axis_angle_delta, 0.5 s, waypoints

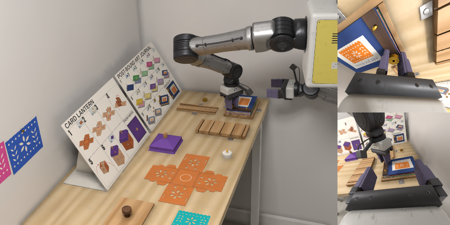R 323 251 950, 21 97 -6, 98 -21 0, 94. L 303 429 873, 0 0 -100, -68 74 0, 24. Base. Camera -1720 342 1937, 86 16 -47, 15 -99 -6

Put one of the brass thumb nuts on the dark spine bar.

right position: 0.0 0.0 0.0
left position: 0.0 0.0 -0.1; rotation: 0.00 0.00 -1.00 62.3; gripper: 0.0
base: 0.0 0.0 0.0
